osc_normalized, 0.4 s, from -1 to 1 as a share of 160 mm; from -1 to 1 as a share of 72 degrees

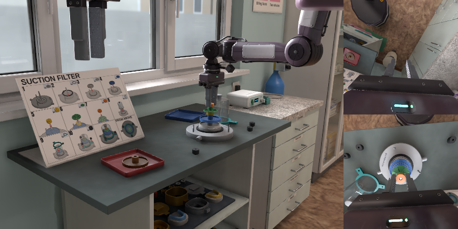R 441 -376 135, -1 0 -100, 34 94 0, 26. L 400 497 397, 0 0 -100, 0 100 0, 30. Base. Camera 92 948 438, 35 -90 -25, -93 -37 1

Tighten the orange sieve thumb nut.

[0.000, 0.000, -0.002, -0.002, -0.001, -0.636, 0.72, 0.002, 0.000, -0.001, 0.000, 0.000, 0.000, 0.45, 0.000, 0.000, 0.000]
